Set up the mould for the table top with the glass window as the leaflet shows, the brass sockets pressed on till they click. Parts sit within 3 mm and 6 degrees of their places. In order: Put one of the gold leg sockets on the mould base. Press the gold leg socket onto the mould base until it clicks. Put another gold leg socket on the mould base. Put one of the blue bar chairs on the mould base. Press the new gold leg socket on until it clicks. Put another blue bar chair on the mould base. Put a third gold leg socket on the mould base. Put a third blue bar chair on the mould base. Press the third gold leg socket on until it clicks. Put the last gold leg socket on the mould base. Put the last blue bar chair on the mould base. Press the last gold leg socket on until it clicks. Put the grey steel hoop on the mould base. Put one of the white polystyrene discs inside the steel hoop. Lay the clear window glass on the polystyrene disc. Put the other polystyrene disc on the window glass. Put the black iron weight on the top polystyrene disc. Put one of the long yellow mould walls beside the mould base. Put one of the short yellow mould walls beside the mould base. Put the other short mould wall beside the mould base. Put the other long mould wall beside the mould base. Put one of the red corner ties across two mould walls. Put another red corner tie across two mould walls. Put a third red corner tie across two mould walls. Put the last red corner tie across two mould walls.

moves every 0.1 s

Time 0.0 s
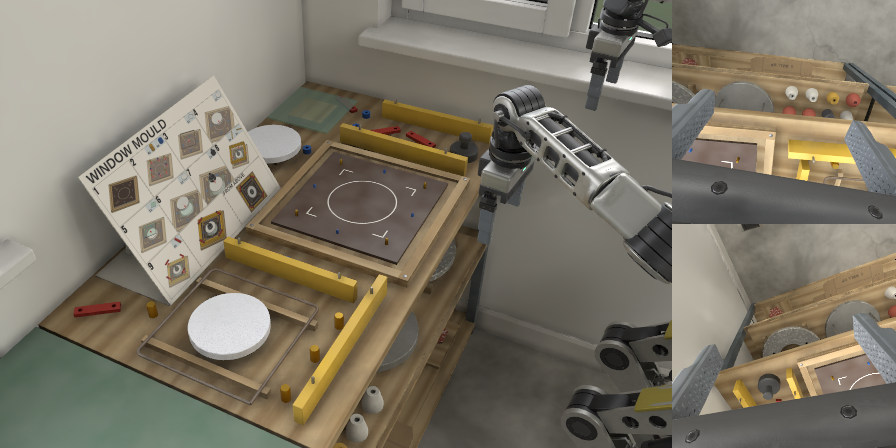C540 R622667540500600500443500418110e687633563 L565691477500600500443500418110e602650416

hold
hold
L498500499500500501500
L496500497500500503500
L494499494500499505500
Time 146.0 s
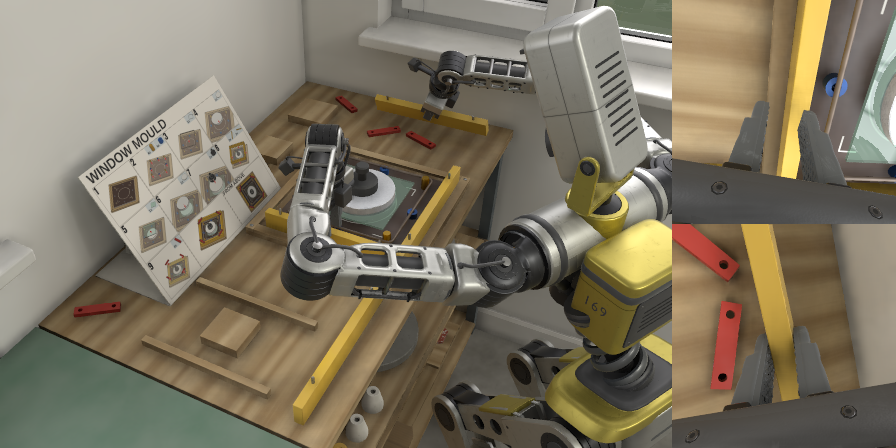C540 R554732634487586550543459581017e629689583 L493728517505600506561492579026e486686442

R471482460490500505500 L510493459514530494500
R471484460489500506500 L510497462515530495500
R470484459488500506500 L509499464516530497500
R469487459488500506500 L509499466517530498500
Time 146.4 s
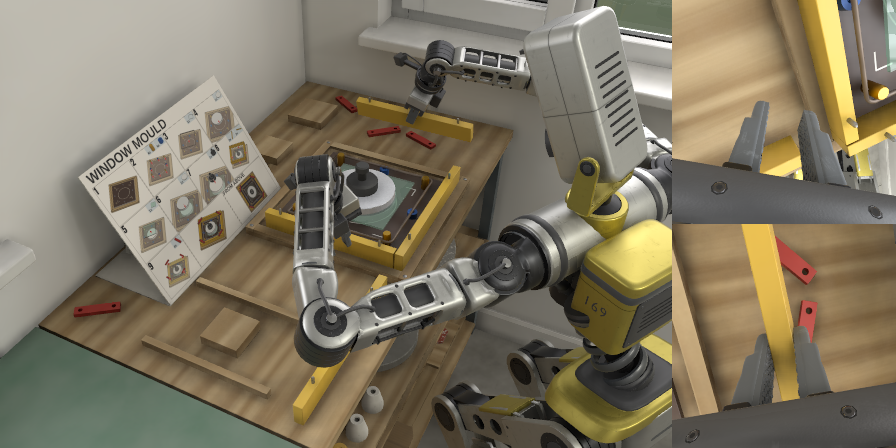C540 R541725617480591536546476586017e621686580 L497726500518596523587473542026e492698419

R469491459488500506500 L509498466517529499500e526532462
R470502460489500506500 L509498466518529500500e528535466
R473513463490500505500 L509499465520528501500e531537471
R481524474493500504500 L509501462521527502500
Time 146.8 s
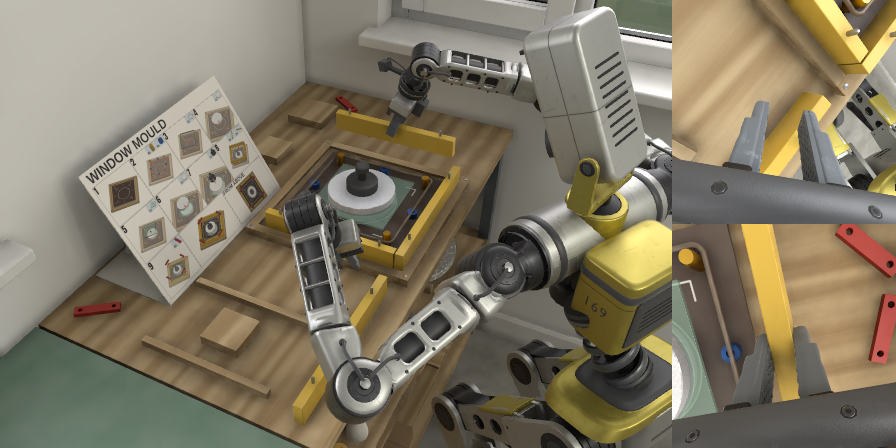C540 R528726600472594521547494588017e613687575 L501726485532587538595468495026e504712404

R490528486495500503500 L510502460521526503500e539530474
R496521494 L509508462519522504500e541520475
L507513467515517504500e538511478
Re501497500 L504510480509510503500e524504487
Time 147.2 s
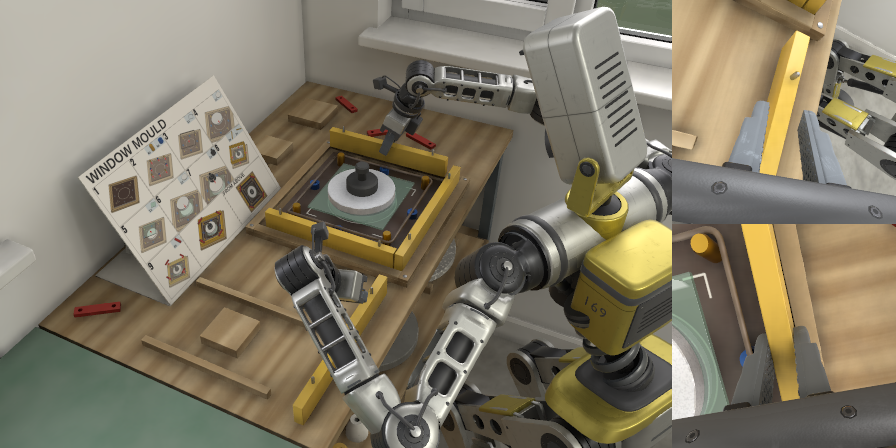C540 R525734596470594516547500588017e612692576 L504729469542576550588479458026e521723394

L502504493503504501500
R501499501499500500500
L500500500
hold
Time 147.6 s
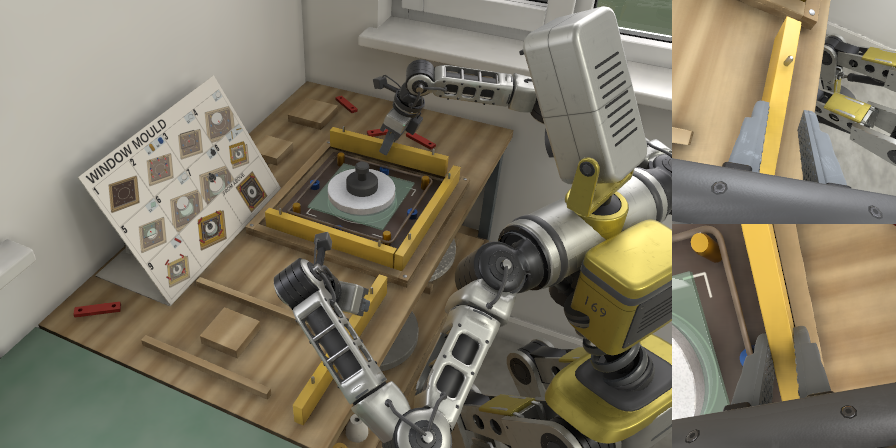C540 R525734596470594516547500588017e613691576 L504730468543575550587481454026e523723392

L499501499500500500508
R504501500501500503500 L498506495499500500500e505496496
R507503499502499505500 L497512492e510492492
R507505499501499504500 L498516494e511489491
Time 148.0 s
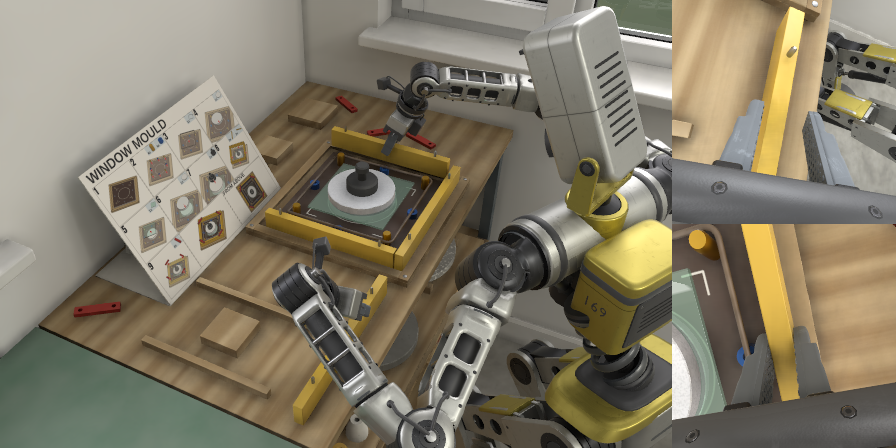C540 R527734596466593517547501589017e616692578 L504732466543575550587481454034e525721391

R502505498 L499520497e510490492
R499504497 L499519499e507493495
R498502495 L500515500e505499498
R500502497 L500508500
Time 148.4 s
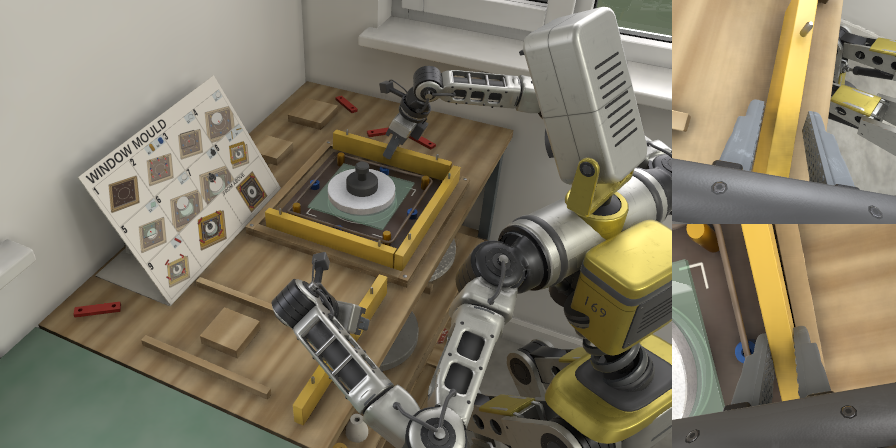C540 R527736595466593516546501589017e617693579 L503740465543575550587480454034e528718388

R503503500500501500500
R504504501499501499500
R501505500499500498500
R500505500499500498500
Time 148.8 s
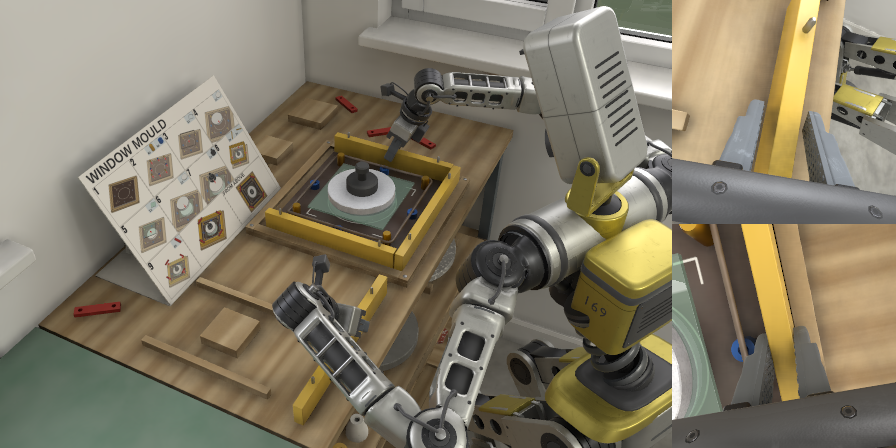C540 R528738595467593516547501589017e618694579 L503740465543575550587481454034e528719388

R499504500499500498500
hold
R500501500
hold
hold
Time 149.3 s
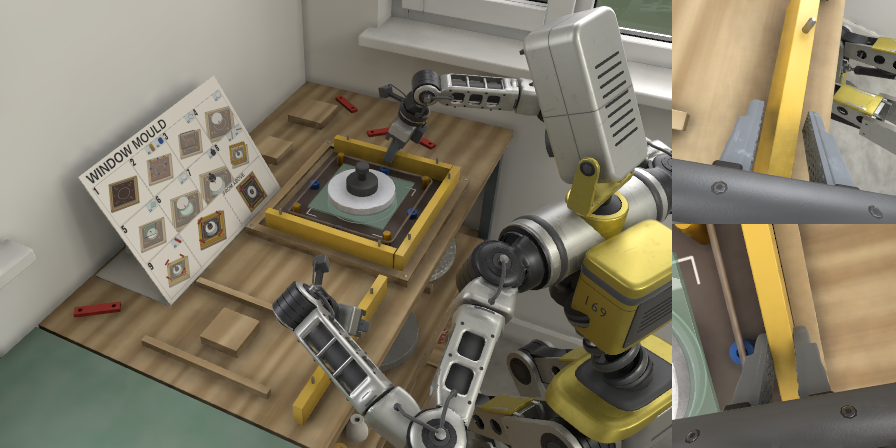C540 R528739595468593515547501588017e617694579 L503740465543575550587481454034e528719388

R500501500500500499510 L500500500500500500466
R500501500500500499508
hold
hold
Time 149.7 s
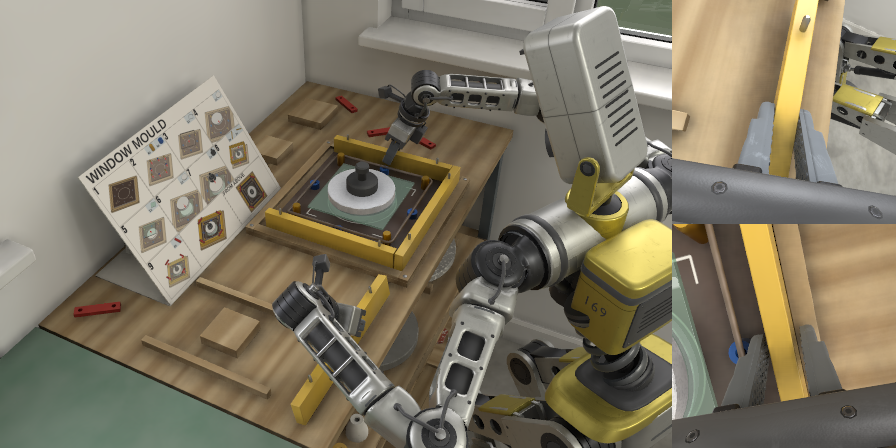C540 R528739595469594515547501588027e616694578 L503740465543575550587481454018e528719388

R500492500 L500492500
R500478500 L500476501
R506472508500502500500 L499460504500500501500
R516478524500507500500 L498451508e476490509
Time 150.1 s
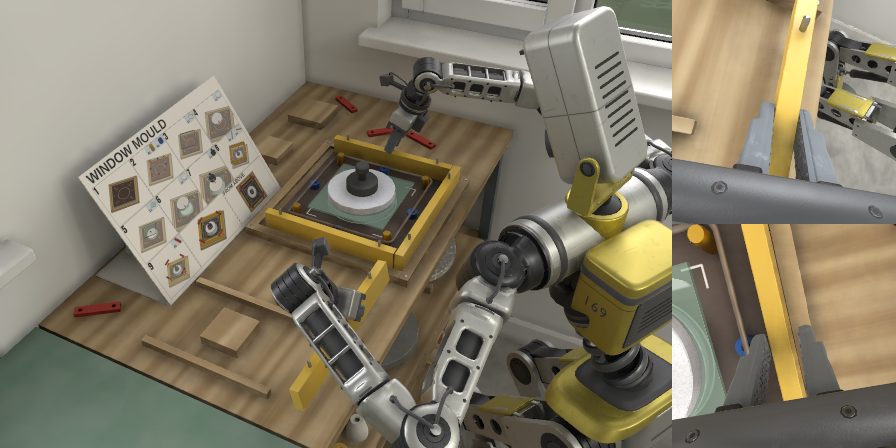C540 R529731597469594516548501587025e616690578 L503729466542576550587481454018e525716389

R524489538499511499500 L497448515501500501500e469489514
R528499544499514499500 L495450523e464485519
R529506545500516499500 L493458533501501501500
R529512545501516500500 L491469542501500502500
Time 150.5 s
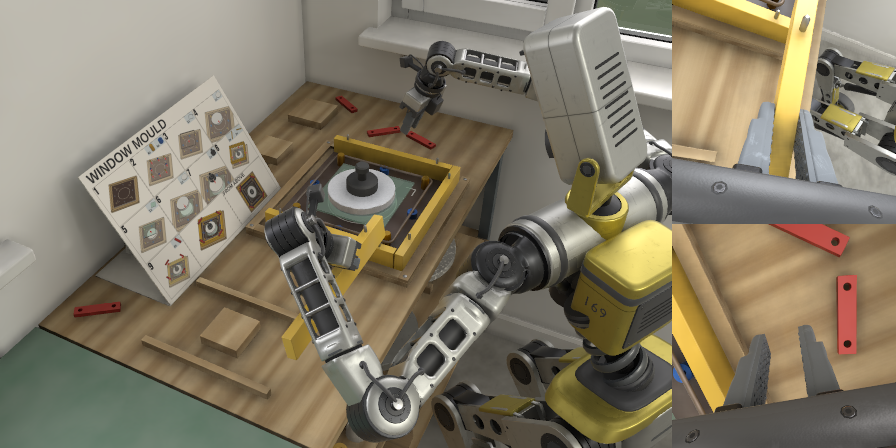C540 R542731616474594522566501575025e623690581 L501709477541576550587483453018e511710397

R525516540501514500500 L489480549501500502500
R521520532501511500500 L488489553502500502500
R513518521501507500500 L488496555
R507509510 L488498555501499502500
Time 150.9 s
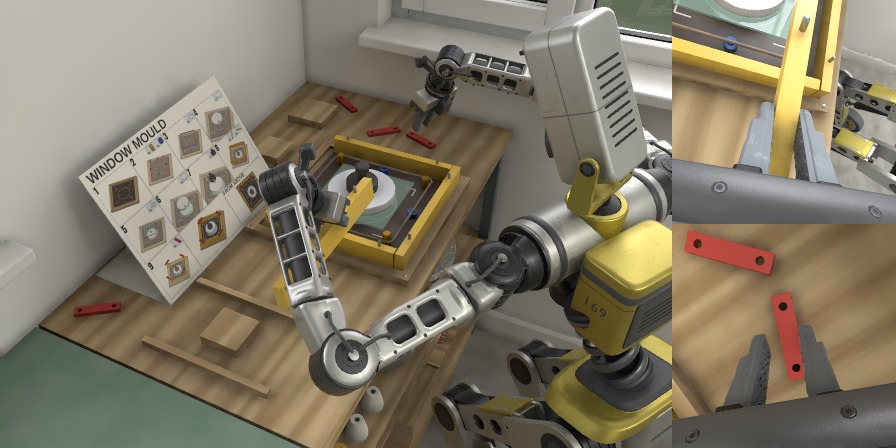C540 R549738627477594526576500565025e627693583 L496705500540576551587486453018e497701411

R501502502 L487498555501499502500
L487498554502500503500
L487498554e483483542
L487498555501499503500e485485544
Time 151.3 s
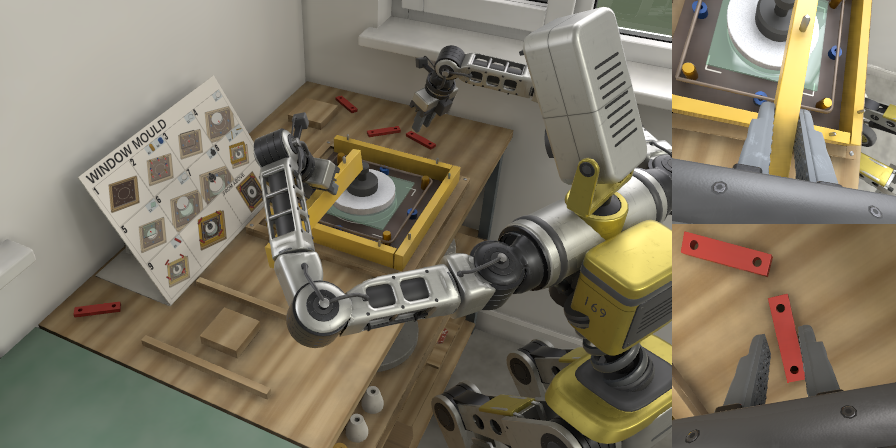C540 R549738627477594526576500565025e627694583 L492704523538576552587489453018e488694429

L486497555501499503500e488486546
L486499555501500502500e492488546
L486498554502500502500
L487497554502499503500
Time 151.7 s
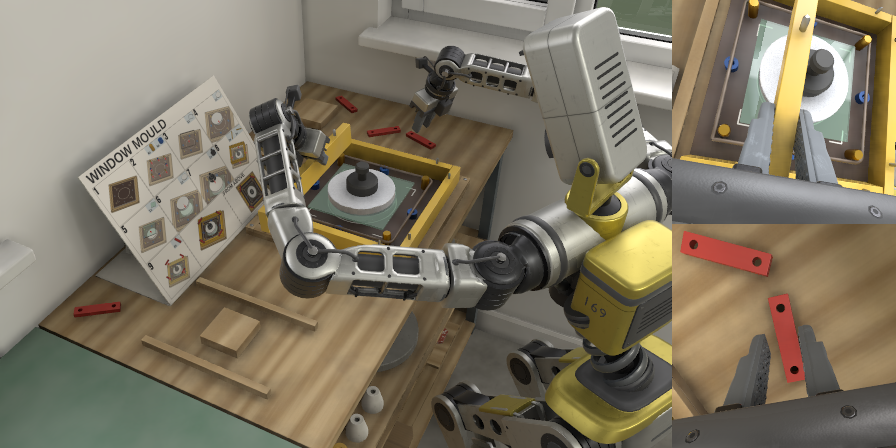C540 R549738627477594526576500566025e627694583 L487703547536576554588492453018e484689450

L487498554501499503500
L486498555501499503500
L486501554501500503500
L486505553
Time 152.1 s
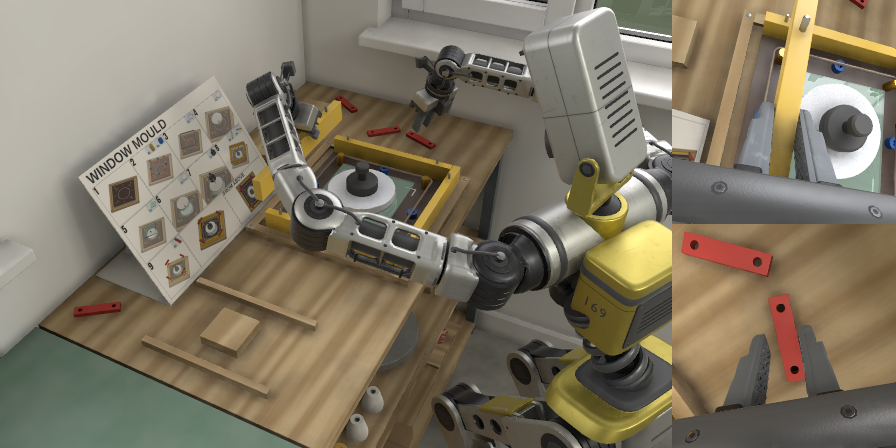C540 R549738627477594526576500566025e627694583 L482703570534577554588495452018e487685474

L487515549501499502500
L488529543501499503500
L490541532501499503500
L492549521
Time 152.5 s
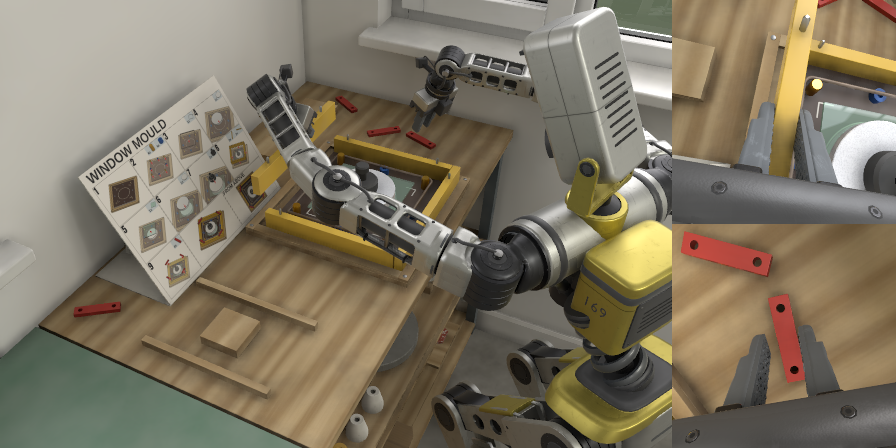C540 R549738627477594526576500566025e627694583 L479716587532577556588498453018e496688494

L494551512501500502500
L496548506501500502500
L498535502
L498516499
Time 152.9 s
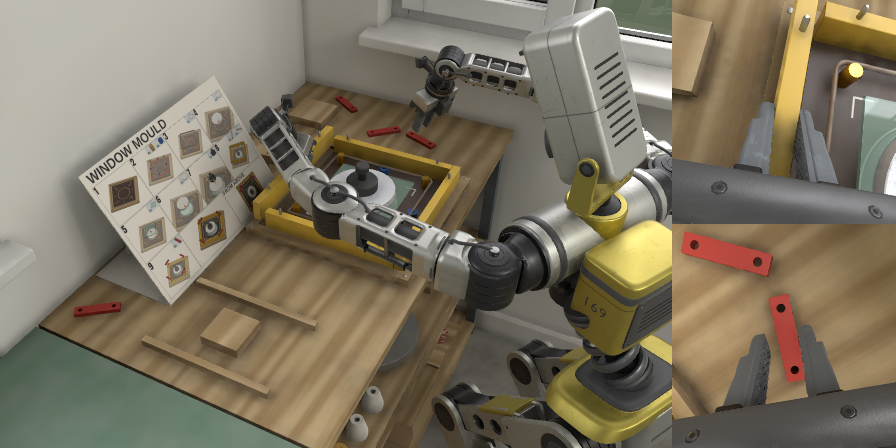C540 R549738627477594526576500566025e627694583 L478734590530577557588500453018e495697495

hold
hold
L500499500
R500507500500500500509 L502499498499500501500
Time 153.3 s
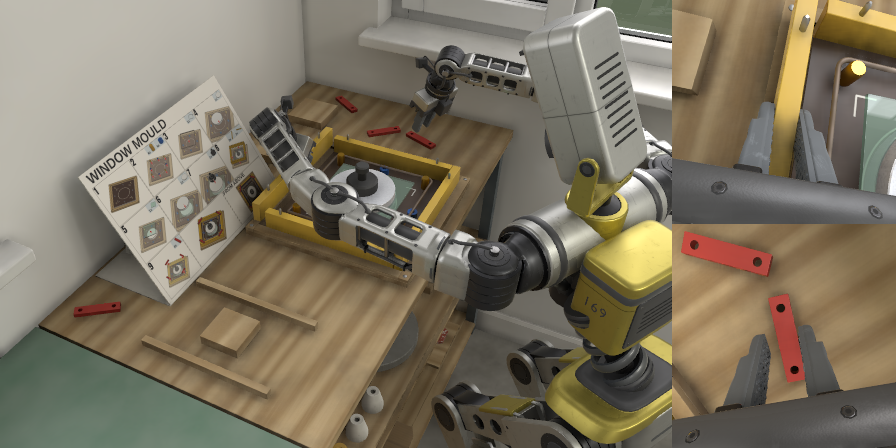C540 R549738627477594526576500566026e627694583 L478734589530577556588500453018e495698495

R500518500 L505499495497500502500
R501524500499499499500 L504500494496499502500
R501519500 L502503497
R500511500 L502504498499500500500
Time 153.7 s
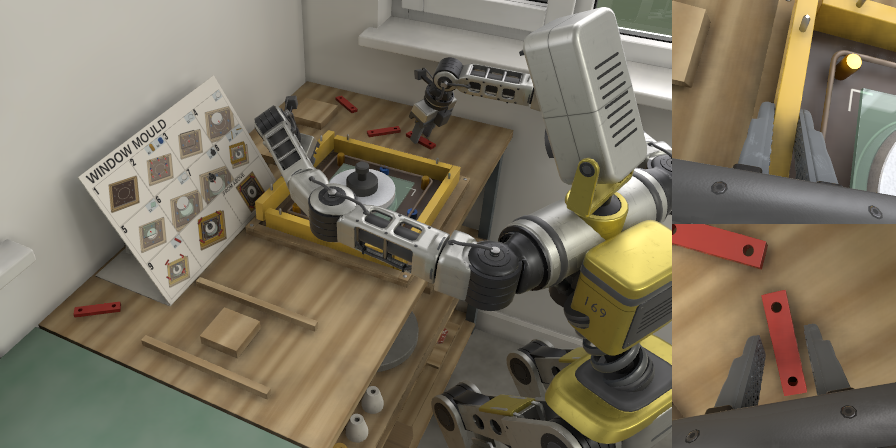C540 R549746627478594525575500566034e627697583 L479734588528579554589500454018e494697493

L504502498
L505502499
L503503503
L501503505500500499500
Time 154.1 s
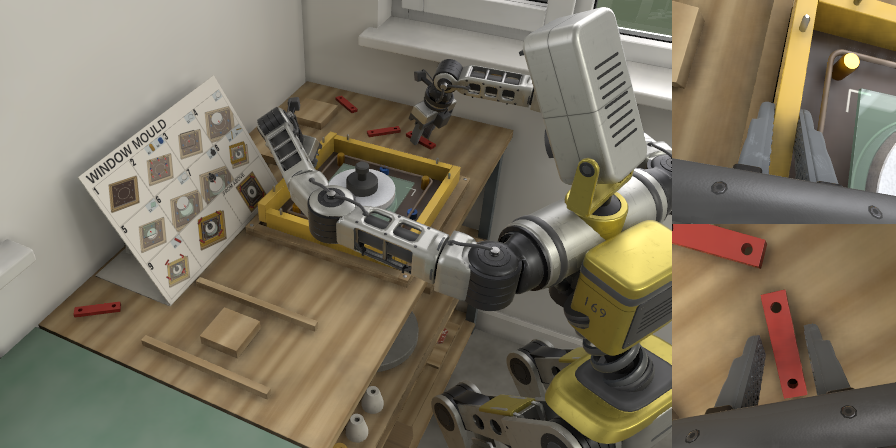C540 R549747627478594525575500566034e627698583 L480735588528580553589500454018e494698493

L500504503502500499500
L500504501503500499500
L500504500503500499500
L500503500
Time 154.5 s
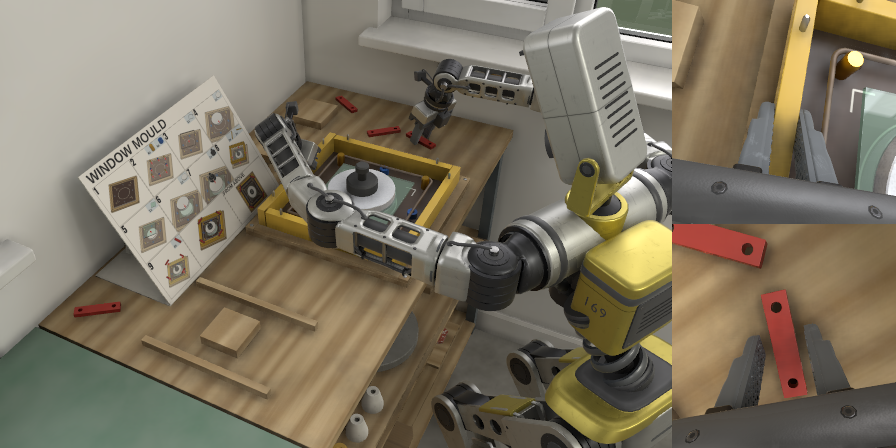C540 R549747627478594525575500566034e627698583 L480737588530577556588500453018e493699492

hold
hold
R500500500500500500466 L501501500500500500510
L501501500500500500508
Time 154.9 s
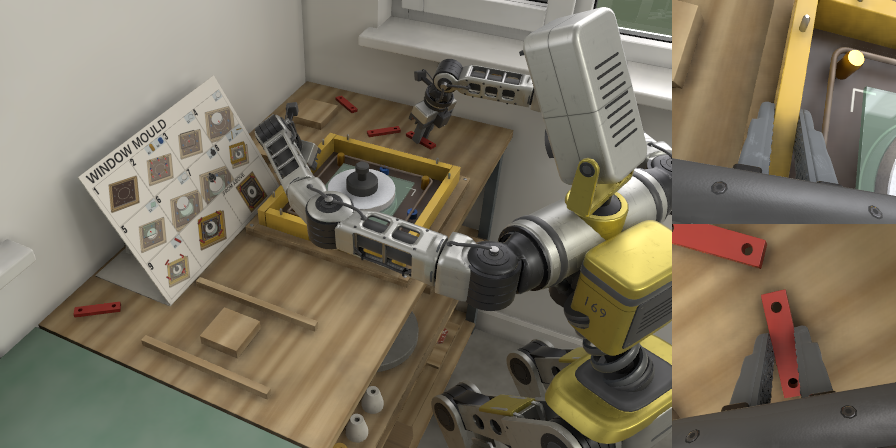C540 R549747627478594525575500566019e627698583 L480737588530577556588500453028e493700491

hold
hold
R500498500 L500498500
R500488497500501500500 L501485499500499500500
R501476492500503500500 L505472497500498500500e497483491
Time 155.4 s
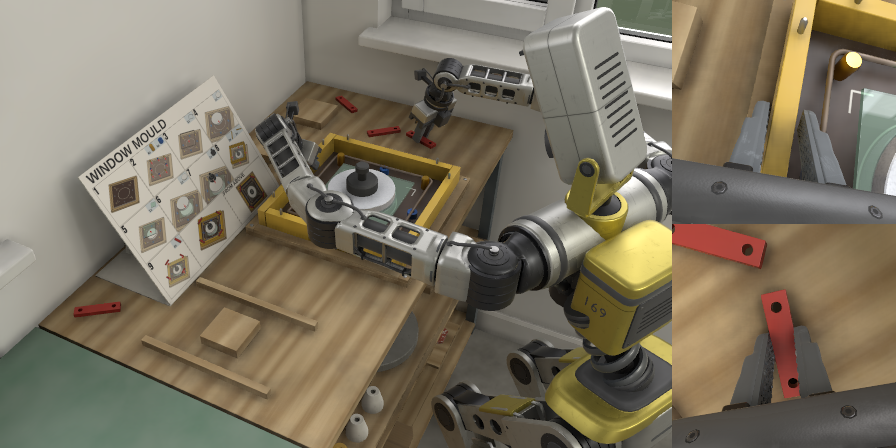C540 R549745627478594525575500566018e627697583 L480735588530577556589500454026e493699491

R503470484500505500500 L515468491500495501500
R504472476500506500500 L524472485499491501500
R505475469500507500500 L530474478499488502500
R505477462500509500500 L532472473499486502500
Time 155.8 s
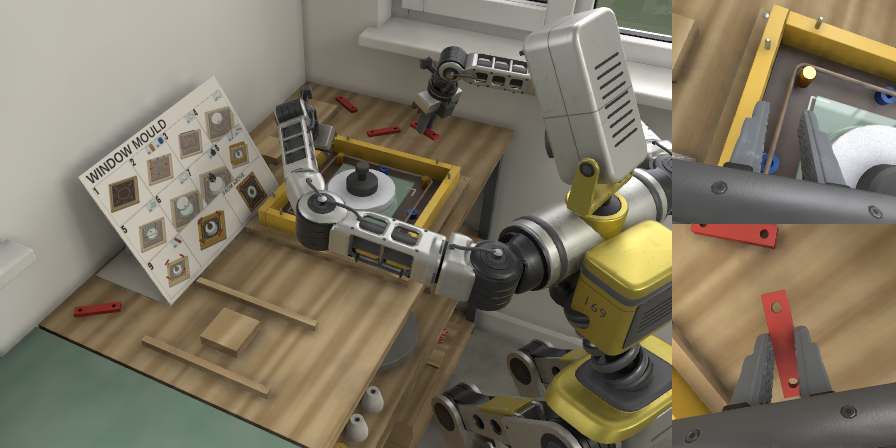C540 R551733618480594527581500559018e631690584 L489723582521578559594502465026e488690479

R506479458500510500500 L529471467499484502500
R506481455500511500500 L522472461499482501500
R507483455500511500500e501483497 L509477456500481501500
R507484454499511500500 L492484454500481502500
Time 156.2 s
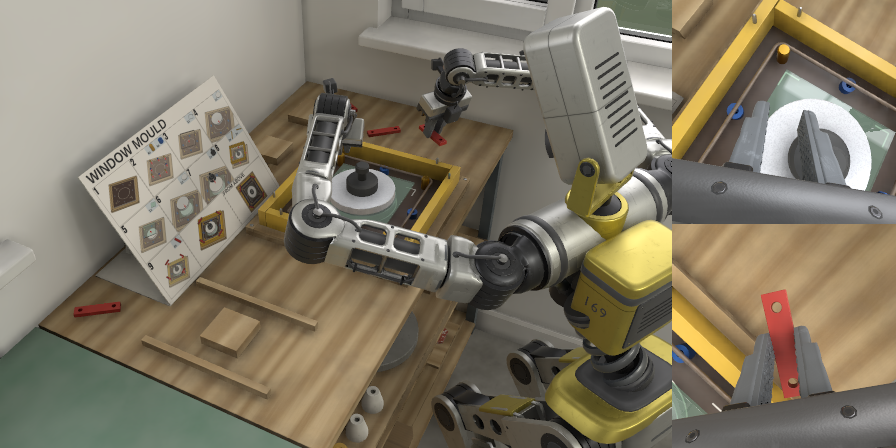C540 R553725599484594531589500546018e633684583 L497711566503578562599504490026e486683462

R506487453499511500500 L477493455501481502500
R506492453499510499500 L467499458501482502500
R505502458500508499500 L461502459502482502500
R504514469500506500500 L460502459503481502500
